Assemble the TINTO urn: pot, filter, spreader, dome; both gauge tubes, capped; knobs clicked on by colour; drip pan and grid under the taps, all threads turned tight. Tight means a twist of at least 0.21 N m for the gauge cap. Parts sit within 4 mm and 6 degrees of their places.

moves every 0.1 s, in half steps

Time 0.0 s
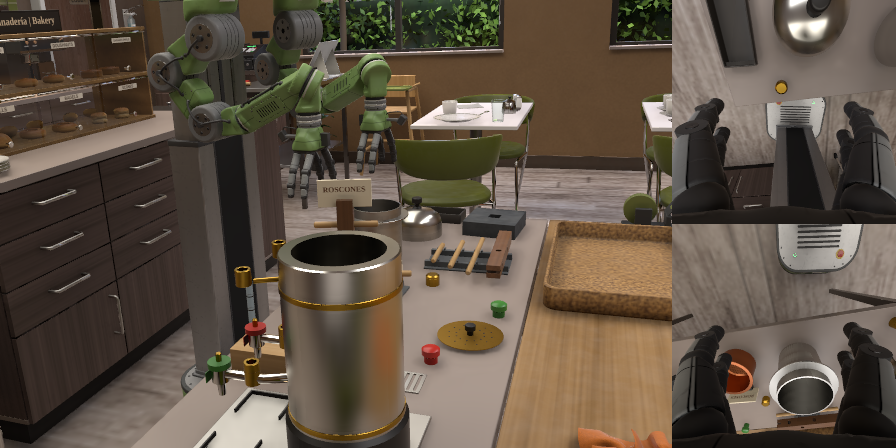C517 R479598666500600500548500588126t518426647i518574647m482574647r482426647e414560700 L522598725500600500452500412126t518574647i518426647m482426647r482574647e473559779

R499500501 L499500501
R499494501 L499494501
R499482501e500484500 L499482501e500484500
R499468501e500470500 L499468501e500470500
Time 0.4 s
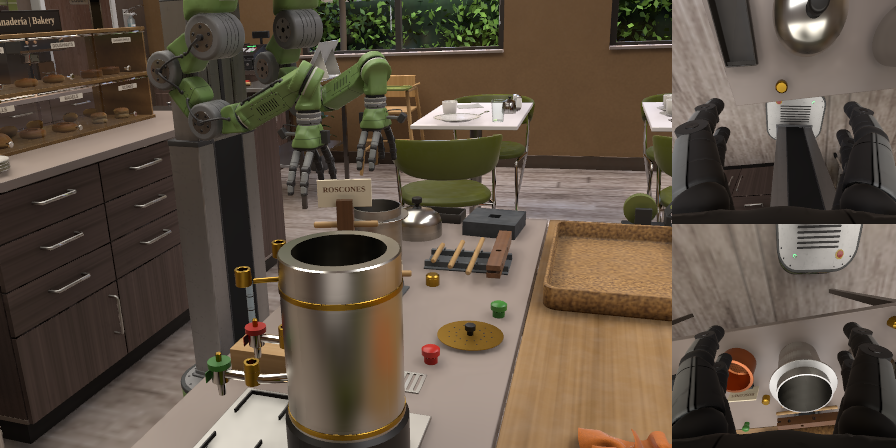C517 R479596666500600500548500588126t518426647i518574647m482574647r482426647e414559700 L522596725500600500452500412126t518574647i518426647m482426647r482574647e473558779

R499454501e500456500 L499454501e500456500
R500446500e501450499 L499446501e501450499
R500448500e500450500 L500448500e501450499
R497454500e500454500 L500454500e500454500
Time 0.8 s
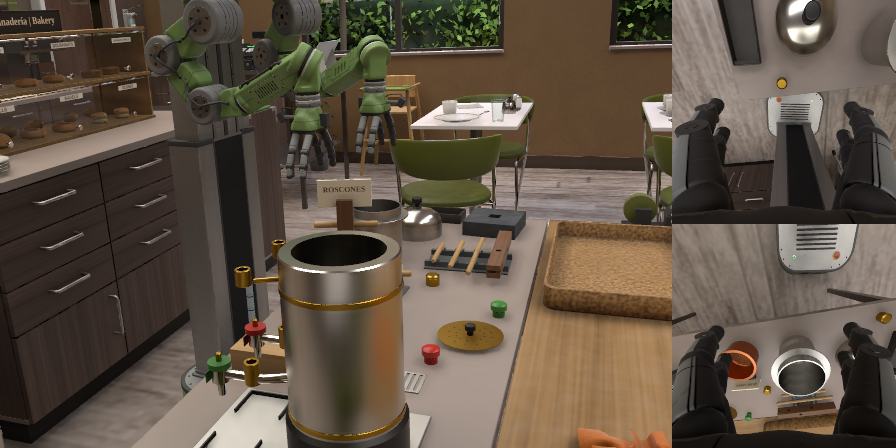C517 R479585666500600500548500588126t518426647i518574647m482574647r482426647e415549700 L522585725500600500452500412126t518574647i518426647m482426647r482574647e473548779

R497456500e499456501 L499456501e500456500
R499456501e500458500 L497456500e500456500
R499456501e500458500 L497458500e500458500
R499458501e500458500 L499458501e500458500
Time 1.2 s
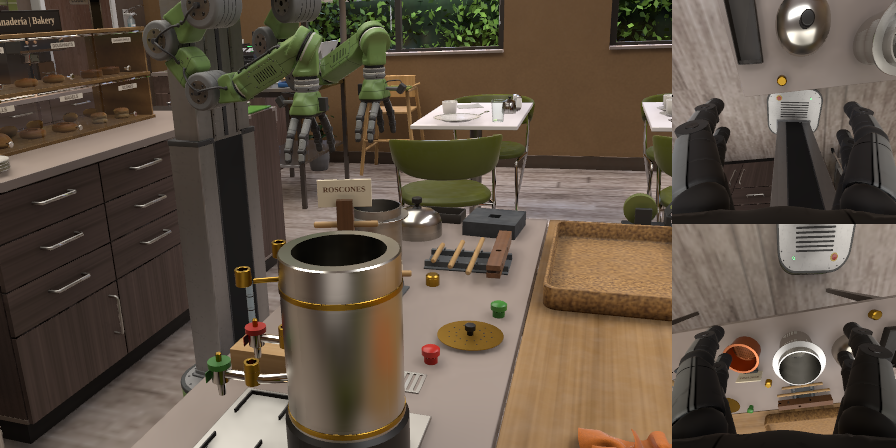C517 R479577666500600500548500588126t518426647i518574647m482574647r482426647e415540700 L522577725500600500452500412126t518574647i518426647m482426647r482574647e473539779

R499464501e500462500 L499464501e500462500
R499478501e497474500 L499476501e499472501
L499492501
R500498500
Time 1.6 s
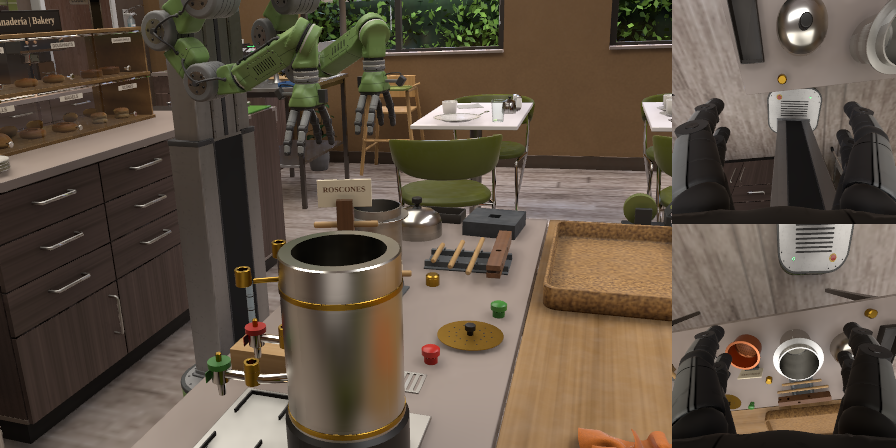C517 R479572666500600500548500588126t518426647i518574647m482574647r482426647e414534700 L522572725500600500452500412126t518574647i518426647m482426647r482574647e473533779

R500498500
hold
hold
L498502493500494500500
L496508480500488500500
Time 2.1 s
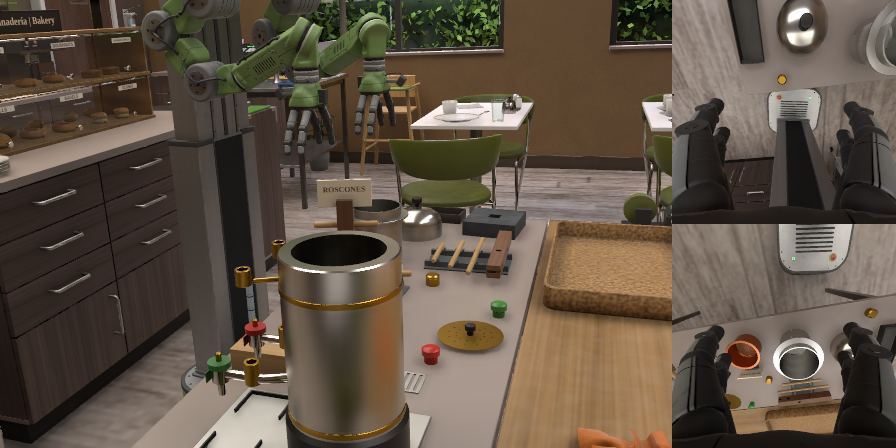C517 R479572666500600500548500588126t518426647i518574647m482574647r482426647e414534700 L522572725500600500453500412126t518574647i518426647m482426647r482574647e473534779

L496516461499476501500
L496524442499466501500
L495532425499454504500e529520453
L494538413499446504500
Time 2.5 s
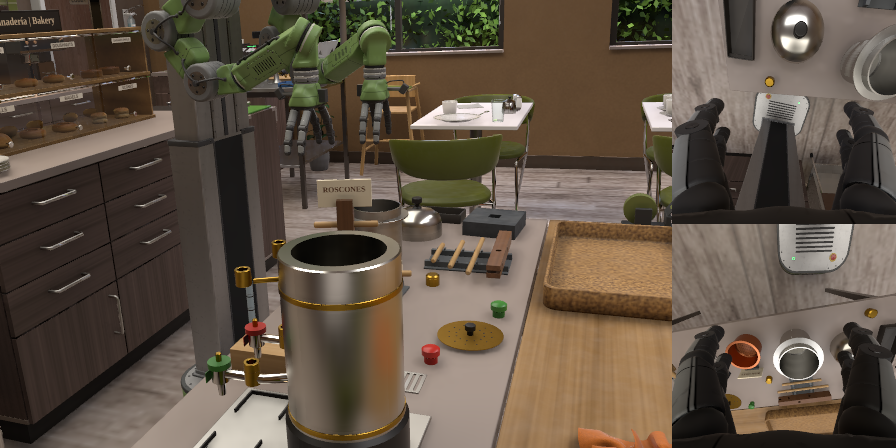C517 R479572666500600500548500588126t518426647i518574647m482574647r482426647e414534700 L521577713498600500476499403126t518574647i518426647m482426647r482574647e478538772

Re500498500 L493540407497442503500e530524441
L492540406497442503500
L492542406496440504500
L492540406496440504500
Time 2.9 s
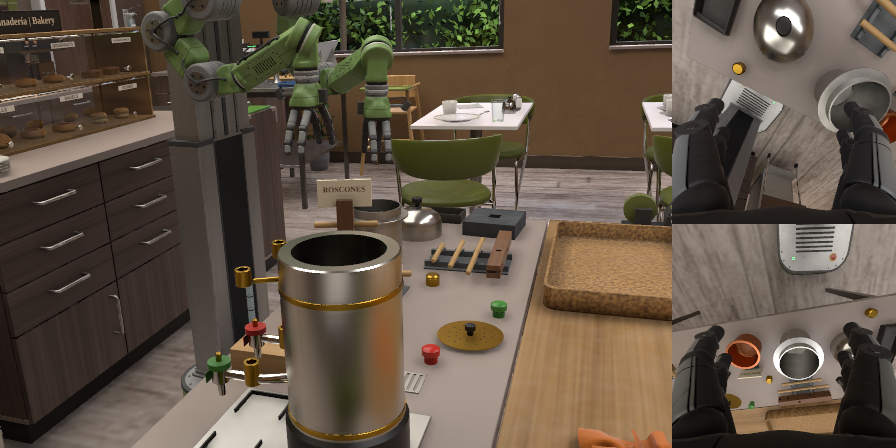C517 R479572666500600500548500588126t518426647i518574647m482574647r482426647e414534700 L520586693495600498518499402126t518574647i518426647m482426647r482574647e484543758

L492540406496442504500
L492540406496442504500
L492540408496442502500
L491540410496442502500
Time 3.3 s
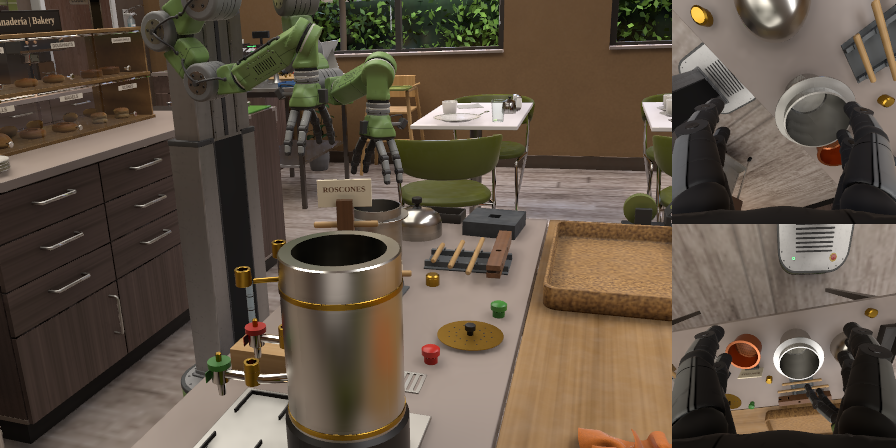C517 R479572666500600500548500588126t518426647i518574647m482574647r482426647e414534700 L518595673494600496556500417126t518574647i518426647m482426647r482574647e488545744

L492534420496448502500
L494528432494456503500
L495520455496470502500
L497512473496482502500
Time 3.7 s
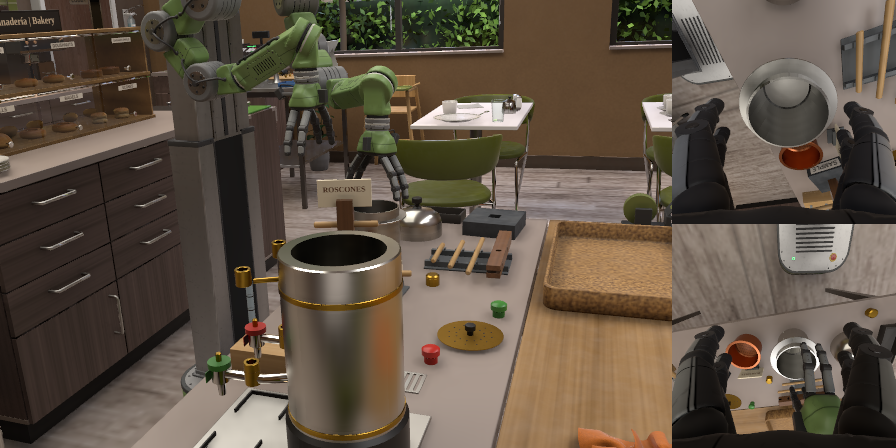C517 R479572666500600500548500588126t518426647i518574647m482574647r482426647e414534700 L517602658494600493579500439126t518574647i518426647m482426647r482574647e490543734

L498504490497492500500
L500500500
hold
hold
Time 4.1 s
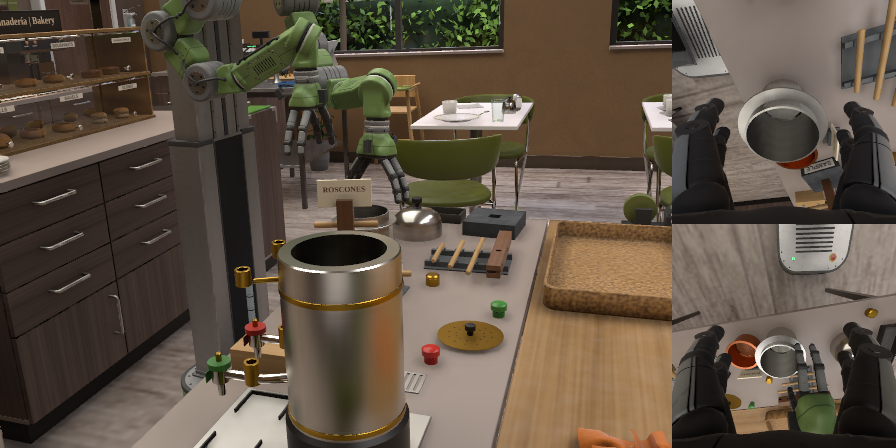C517 R479572666500600500548500588126t518426647i518574647m482574647r482426647e414534700 L517602657494599492581500442126t518574647i518426647m482426647r482574647e490543733

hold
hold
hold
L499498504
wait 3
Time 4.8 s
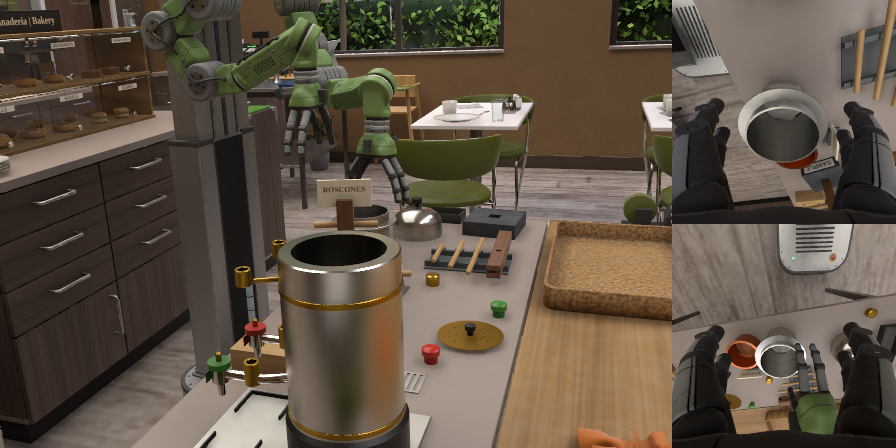C517 R479572666500600500548500588126t518426647i518574647m482574647r482426647e414534700 L517602657494599491581500442126t518574647i518426647m482426647r482574647e490543733

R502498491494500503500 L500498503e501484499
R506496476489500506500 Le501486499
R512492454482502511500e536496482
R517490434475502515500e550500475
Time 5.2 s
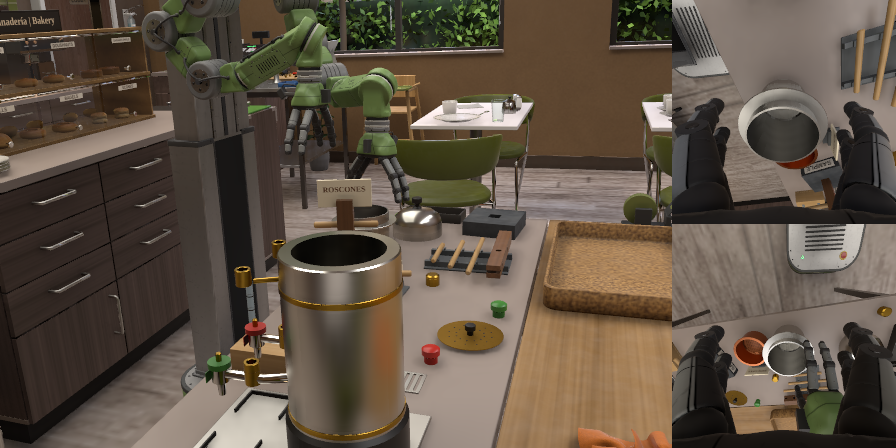C517 R480572660495600493548508587126t518426647i518574647m482574647r482426647e418533698 L517602657494599491581500442126t518574647i518426647m482426647r482574647e490541733

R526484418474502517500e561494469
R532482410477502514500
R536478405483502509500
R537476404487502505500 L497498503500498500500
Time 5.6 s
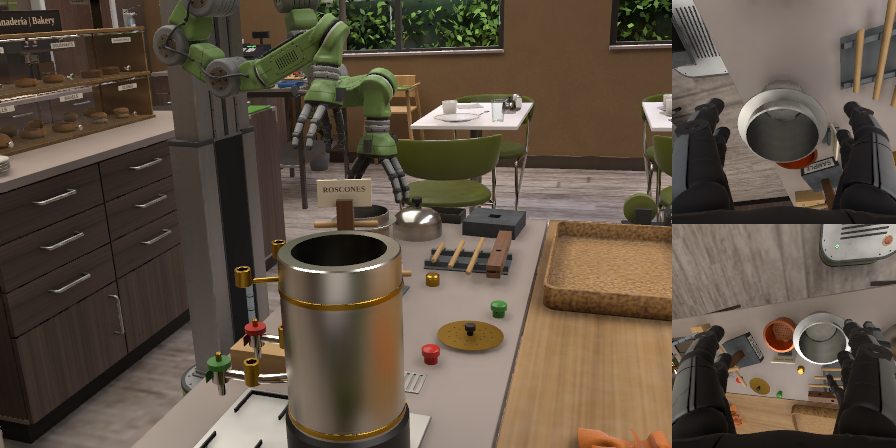C517 R486568641485597479548526584126t518426647i518574647m482574647r482426647e431531691 L517602657494599491581500442126t518574647i518426647m482426647r482574647e490541733

R534480404493502502500 L494492497500496500500
R527488403496502499500 L490486491500492500500
R511504402497502497500 L482482478500484500500
R492524406498504496500 L472484469500476500500
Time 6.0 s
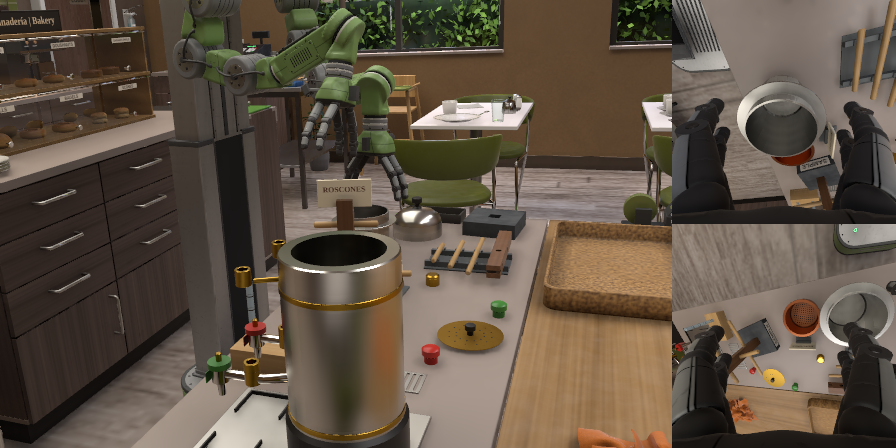C517 R492567620483596477549529582126t518426647i518574647m482574647r482426647e443530680 L515600654495599491585500447126t518574647i518426647m482426647r482574647e490540732

R474538425509504490500 L469496463500472500500
R464542448519502485500 L470510464500474500500
R462538470523500481500 L478514474500480500500
R466532490525500479500 L485512486500488500500
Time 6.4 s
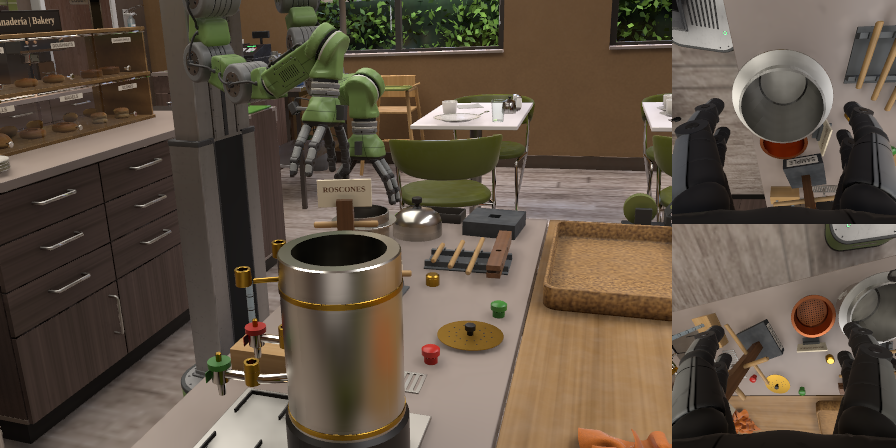C517 R486574608490599486552517584126t518426647i518574647m482574647r482426647e443534672 L510601647496600491592500462126t518574647i518426647m482426647r482574647e488537726

R476520502521500484500 L494506497499494501500
R486510506514502491500 L499500501
R495504506507502495500
R497500503
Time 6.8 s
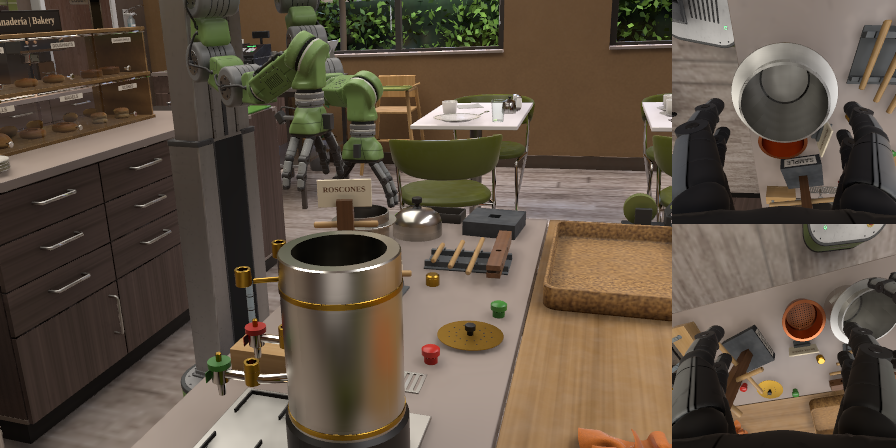C517 R482578608500600500554500584126t518426647i518574647m482574647r482426647e440535670 L509603646496599490594500466126t518574647i518426647m482426647r482574647e488537726

hold
hold
hold
hold
R499498504
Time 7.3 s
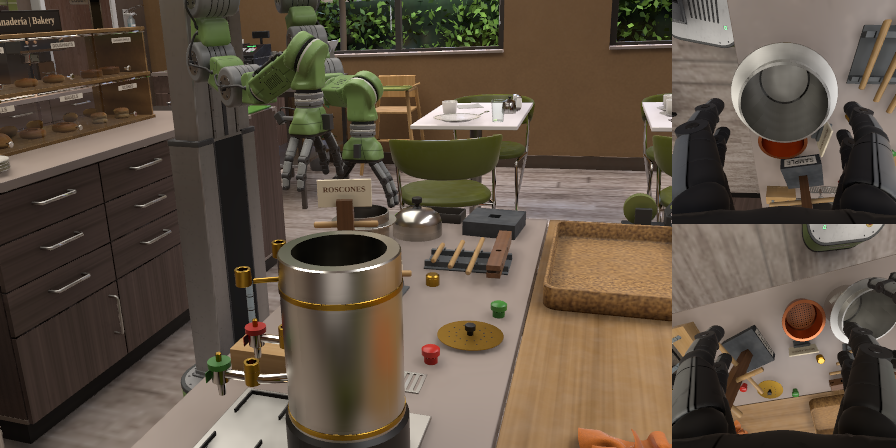C517 R482579608500600500554500584126t518426647i518574647m482574647r482426647e440535670 L509603646496599490594500466126t518574647i518426647m482426647r482574647e488537726

R497496506
hold
R499498504
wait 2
L499506504
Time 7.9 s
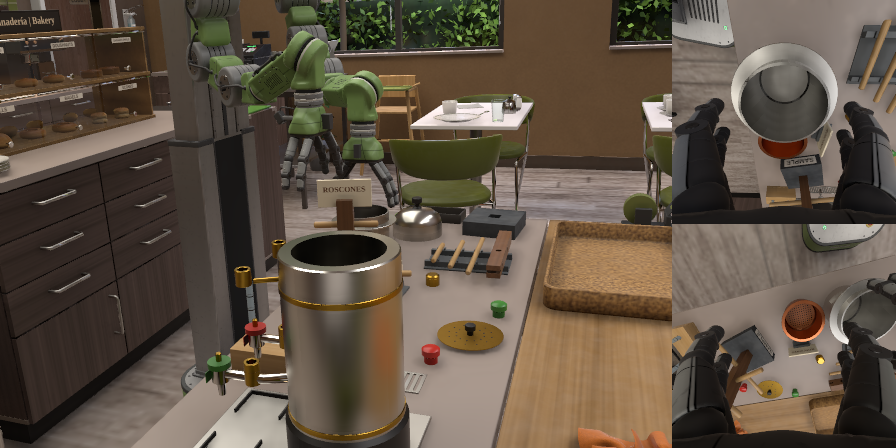C517 R482578608500600500554500584126t518426647i518574647m482574647r482426647e440535671 L509603646496599490594500466126t518574647i518426647m482426647r482574647e488537726

L499514504499502499500
L499524504
L497532503
L499528501
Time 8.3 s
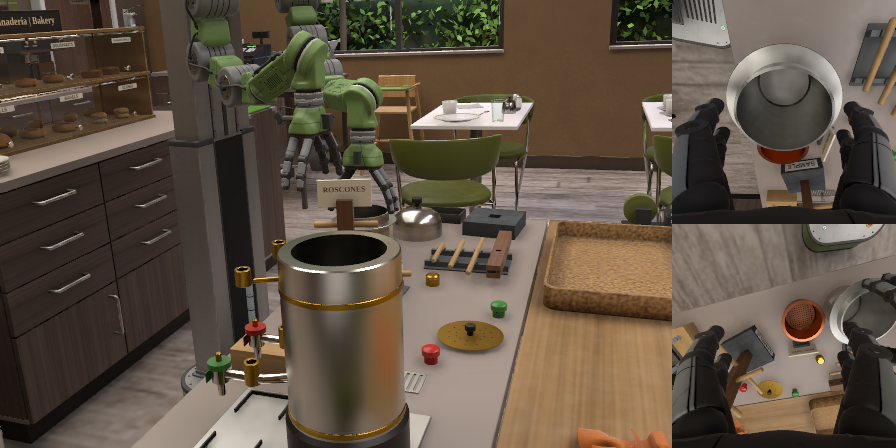C517 R482578609500600500554500584126t518426647i518574647m482574647r482426647e440535670 L509608646496599490594500465126t518574647i518426647m482426647r482574647e488538726

L500520503
L500508503
hold
hold
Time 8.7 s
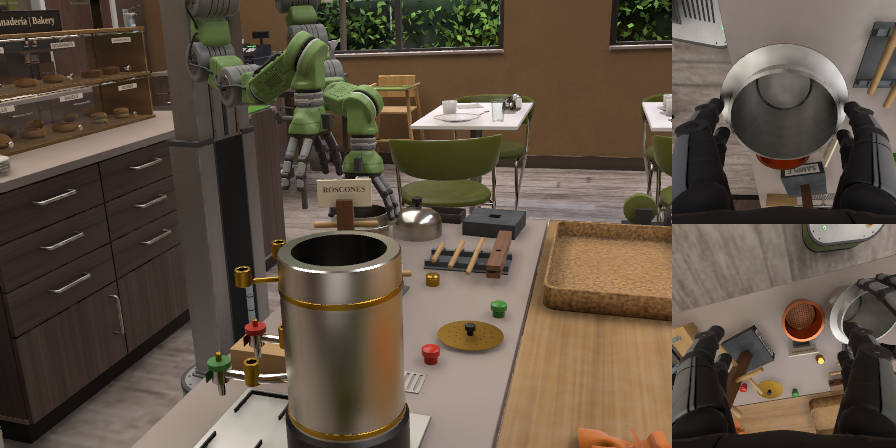C517 R482578608500600500554500584126t518426647i518574647m482574647r482426647e440535670 L509611646496599490594500465126t518574647i518426647m482426647r482574647e488538725

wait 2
Lt500495500i500505500m500505500r500495500
hold
Lt500496500i500505500m500505500r500495500
Lt500497500i500504500m500504500r500496500
Lt500497500i500504500m500504500r500495500
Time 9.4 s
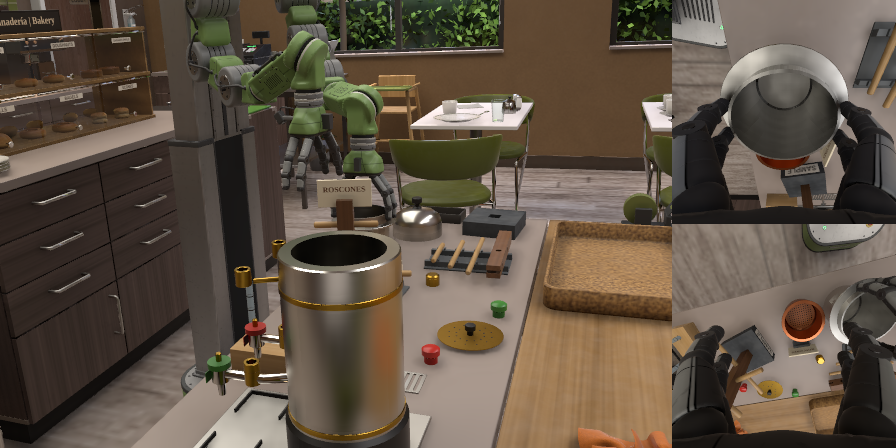C517 R482578608500600500554500584126t518426647i518574647m482574647r482426647e440535670 L509611646496599490594500465118t518567647i518434647m482434647r482566647e488538726

Lt500497500i500504500m500504500r500496500
Lt500497500i500504500m500504500r500496500
Lt500497500i500504500m500504500r500501500
Lt500498500i500499500m500499500r500501500
Lt500492502i500513502m500513502r500485502
Lt500482503i500528502m500529502r500470502
Lt500474502i500540500m500541500r500460500
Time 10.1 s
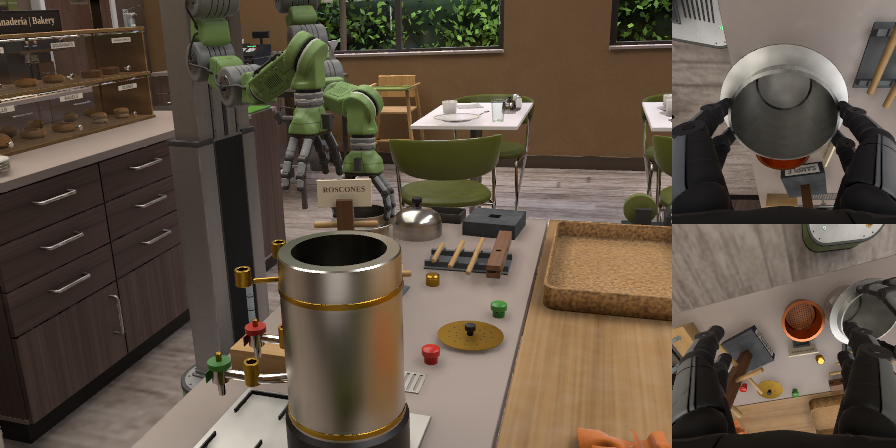C517 R482578608500600500554500584126t518426647i518574647m482574647r482426647e440535670 L509611646497599490594500465108t519563647i518438647m482438647r482562647e488538726

L499492501
L500480503
R502502504 L503460503500498500500
R505512507 L506438503500496500500
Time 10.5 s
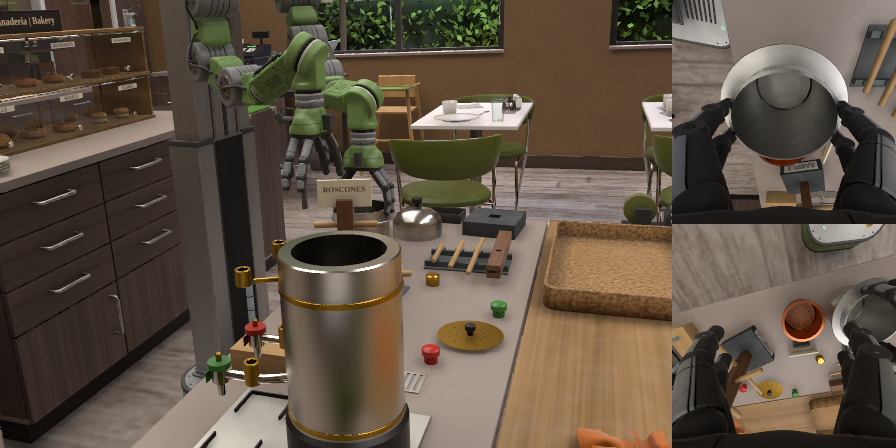C517 R483579608500600500554500584126t518426647i518574647m482574647r482426647e440535671 L509606646497599490594500466108t519563647i518439647m482438647r482562647e488538726

R510530509 L519420503500490500500
R517552511500502500500 L534412507500480500500
R526570513 L550406508500474500500
R532584516499504499500 L558408510500470500500
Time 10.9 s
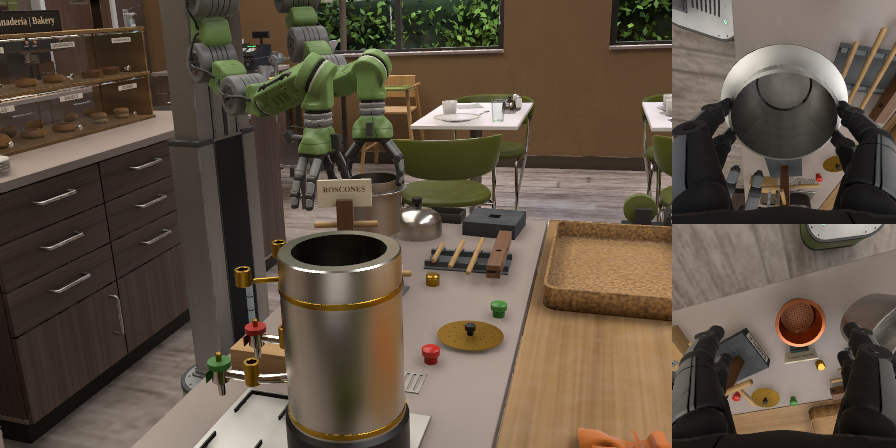C517 R486589610500600501554500584126t518426647i518574647m482574647r482426647e441540671 L516591647498599490597500477108t519563647i518439647m482438647r482562647e490535726

R535590518499504499500 L564406510500468500500
R533592520499504499500 L564406510500466500500
R530584517 L561404510500466500500
R528578517499502499500 L561406510501466499500
